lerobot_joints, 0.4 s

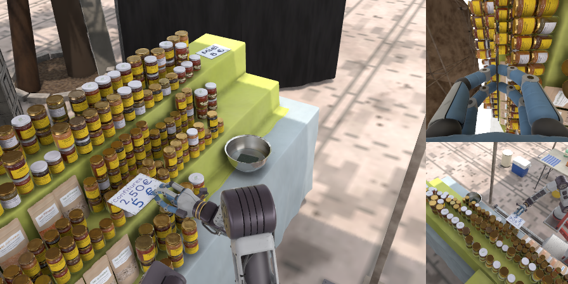R joints -45 26 120 128 67 26, 610 577 357, -2 100 -1, 0 -1 -100, 0, tips 18 -6 146, 18 7 146, -18 7 146, -18 -6 147. Torso joints 406. Base. Camera -113 -142 1313, 66 45 -60, 55 -84 -3
{"j1.pos": -44.6, "j2.pos": 26.0, "j3.pos": 120.1, "j4.pos": 128.2, "j5.pos": 66.9, "j6.pos": 26.3, "grip.pos": 0, "thumb_x.pos": 18.5, "thumb_y.pos": -6.0, "thumb_z.pos": 145.9, "index_x.pos": 18.4, "index_y.pos": 6.8, "index_z.pos": 145.8, "middle_x.pos": -18.4, "middle_y.pos": 6.9, "middle_z.pos": 145.8, "ring_x.pos": -18.4, "ring_y.pos": -5.9, "ring_z.pos": 146.5, "t1.pos": 406.3, "forward.pos": 0.0, "left.pos": 0.0, "turn_left.pos": 0.0}

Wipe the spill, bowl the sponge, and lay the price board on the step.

{"j1.pos": -44.6, "j2.pos": 26.0, "j3.pos": 120.1, "j4.pos": 128.2, "j5.pos": 66.9, "j6.pos": 26.3, "grip.pos": 0, "thumb_x.pos": 18.5, "thumb_y.pos": 13.5, "thumb_z.pos": 135.3, "index_x.pos": 18.4, "index_y.pos": -19.0, "index_z.pos": 130.2, "middle_x.pos": -18.4, "middle_y.pos": -18.9, "middle_z.pos": 130.2, "ring_x.pos": -18.4, "ring_y.pos": 22.7, "ring_z.pos": 129.0, "t1.pos": 406.3, "forward.pos": 114.0, "left.pos": 1.0, "turn_left.pos": 0.1}
